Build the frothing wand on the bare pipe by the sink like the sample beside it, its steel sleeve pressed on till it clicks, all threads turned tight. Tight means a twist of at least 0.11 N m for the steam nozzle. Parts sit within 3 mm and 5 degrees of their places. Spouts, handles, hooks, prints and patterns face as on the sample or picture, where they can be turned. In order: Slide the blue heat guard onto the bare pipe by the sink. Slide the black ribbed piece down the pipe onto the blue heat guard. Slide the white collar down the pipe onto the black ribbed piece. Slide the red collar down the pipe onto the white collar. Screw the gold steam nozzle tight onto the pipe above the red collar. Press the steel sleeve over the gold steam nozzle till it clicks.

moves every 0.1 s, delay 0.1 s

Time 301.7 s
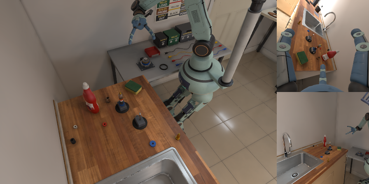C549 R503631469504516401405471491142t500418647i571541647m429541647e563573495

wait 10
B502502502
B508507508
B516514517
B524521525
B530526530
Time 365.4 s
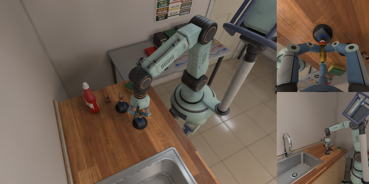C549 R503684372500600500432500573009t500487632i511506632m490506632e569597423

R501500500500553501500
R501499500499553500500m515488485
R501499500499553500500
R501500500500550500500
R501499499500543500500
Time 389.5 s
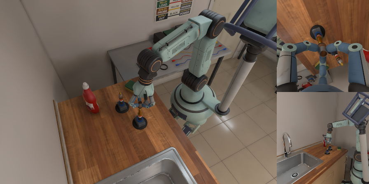C549 R502667372486598489409491541020t500481632i516508631m486508632e579595431

hold
R500500500
hold
R500503500499500501500t500509494m512492490
R500506500498500503500
R500506500
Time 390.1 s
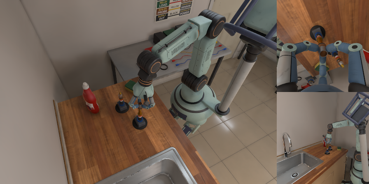C549 R502669372486598489409491541020t500481632i516508631m486508632e579595432

R500505500
R500505500
R500505500
R500507500
R500510500
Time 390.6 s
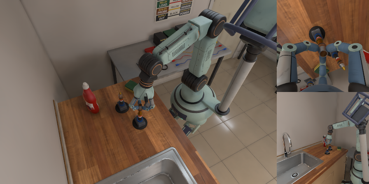C549 R502672372483598487410490541020t500481632i515508631m486508632e580595432

R500514500
R500518500
R500517499
R500511499
R500508499
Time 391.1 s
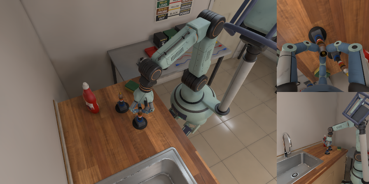C549 R502679372484598487410490541020t500481632i515509631m485508632e579595431

R500506499
R500503499
hold
hold
Rt500511493i488492494m516490488
R500501499t500518487i479487484m524485478
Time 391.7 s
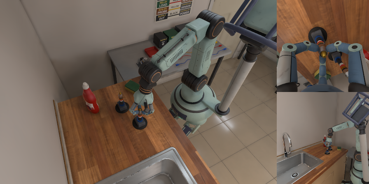C549 R502682372484598487410490541020t500481632i515509631m485508632e578595431

Rt500522482i474484476m529483469
R500502500t500523481i474484475
R500504500m529483468
R500506500
R500508500
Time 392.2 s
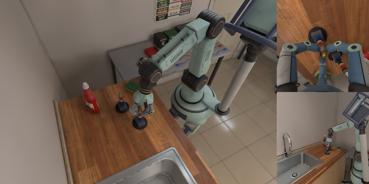C549 R502682372483598487410490541019t500481632i515509632m485508632e578595431

R500510500
R499511499t500522483i473483471m530483469
R499512500
hold
hold
